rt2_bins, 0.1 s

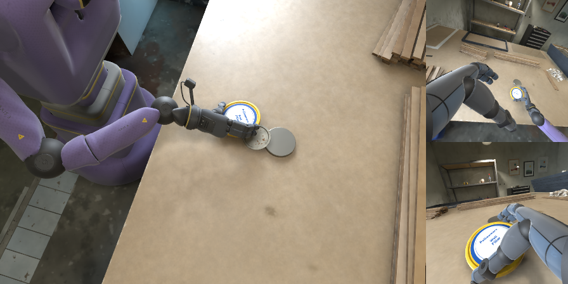R 673 -140 25, 57 58 -58, 81 -52 27, 83, tips 22 -24 97, 26 99 102, 7 100 102. L 467 126 390, 8 -78 -63, -93 -28 24, 83, tips 17 11 104, 26 -92 107, 7 -92 107. Camera 710 -524 776, -11 37 -92, 96 27 0

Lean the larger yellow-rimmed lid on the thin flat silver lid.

0 128 123 127 130 132 131 0 129 130 129 128 127 129 128 127 129 128 128 128 128 128 128 0 128 128 128 128 128 128 128 128 128
